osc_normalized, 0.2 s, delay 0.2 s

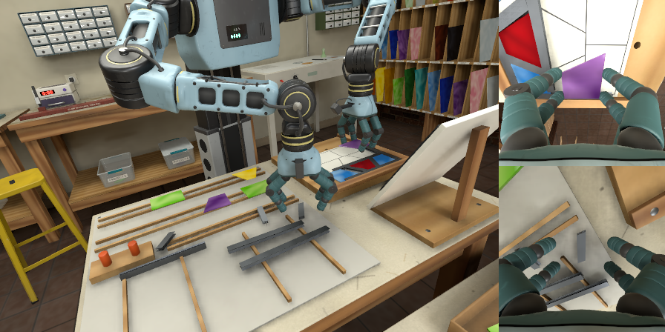R 483 -199 875, 0 0 -100, 72 69 0, 60, tips 19 -38 121, 19 38 121, -19 38 121, -19 -38 121. L 426 103 900, 0 0 -100, -97 25 0, 50, tips 19 33 131, 19 -33 131, -19 -33 131, -19 33 131. Base. Camera 818 -554 1211, -74 52 -43, 62 77 -13

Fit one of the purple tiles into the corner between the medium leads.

[0.000, 0.000, 0.000, 0.000, 0.000, 0.000, 0.37, 0.000, 0.081, -0.068, 0.000, -0.083, -0.069, 0.000, -0.081, -0.068, 0.000, 0.072, -0.067, 0.005, 0.007, -0.066, 0.008, -0.018, 0.000, 0.37, 0.000, 0.000, 0.000, 0.000, 0.000, 0.000, 0.000, 0.000, 0.000, 0.000, 0.000, 0.000, 0.000, 0.000, 0.000]
